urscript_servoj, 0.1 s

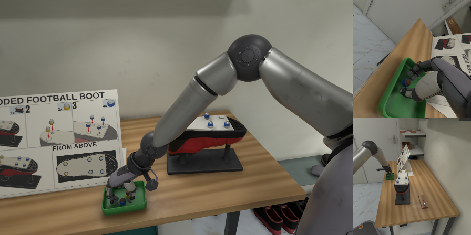R joints 124 -9 27 91 -19 -1 -11, 517 115 23, 0 0 -100, 68 73 0, 27, tips 13 20 104, 20 59 105, 5 59 105, -8 34 54. Torso joints 710. Base. Camera 101 304 510, 64 -61 -47, -70 -72 0
servoj([2.1646, -0.1617, 0.4747, 1.5879, -0.3246, -0.0154, -0.1863])
rq_move(171)
set_thumb([0.013, 0.020, 0.104])
set_index([0.020, 0.059, 0.105])
set_middle([0.005, 0.059, 0.105])
set_ring([-0.008, 0.034, 0.054])
set_torso([0.710])
set_base([0.000, 0.000, 0.0000])

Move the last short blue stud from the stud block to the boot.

servoj([2.2725, -0.1357, 0.5076, 1.6230, -0.3048, -0.0870, -0.1675])
set_ring([-0.008, 0.034, 0.055])
set_base([0.000, 0.000, 0.0002])
